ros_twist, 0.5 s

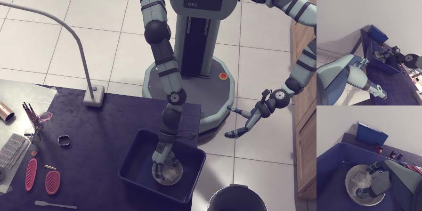R 735 -49 45, 33 32 -89, 80 -59 8, 54, tips 12 6 104, 20 72 105, 5 72 105, -9 34 54. L 545 145 118, -3 -99 -17, -95 -2 30, 81, tips 13 10 103, 18 -89 104, 3 -89 105, -11 -90 102. Camera 1265 -34 1434, -49 -5 -87, -13 99 2

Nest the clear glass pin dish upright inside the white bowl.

right_twist: {linear: {x: -0.017, y: 0.000, z: 0.116}, angular: {x: 0.00, y: 0.00, z: 0.00}}
right_gripper: {position: 0.069}
right_thumb: {thumb_x: 0.000, thumb_y: -0.016, thumb_z: 0.000}
right_index: {index_x: 0.000, index_y: 0.019, index_z: 0.000}
right_middle: {middle_x: 0.000, middle_y: 0.019, middle_z: 0.000}
right_ring: {ring_x: 0.000, ring_y: 0.000, ring_z: 0.000}
left_twist: {linear: {x: 0.000, y: 0.000, z: 0.000}, angular: {x: 0.00, y: 0.00, z: 0.00}}
left_gripper: {position: 0.081}
left_thumb: {thumb_x: 0.000, thumb_y: 0.000, thumb_z: 0.000}
left_index: {index_x: 0.000, index_y: 0.000, index_z: 0.000}
left_middle: {middle_x: 0.000, middle_y: 0.000, middle_z: 0.000}
left_ring: {ring_x: 0.000, ring_y: 0.000, ring_z: 0.000}
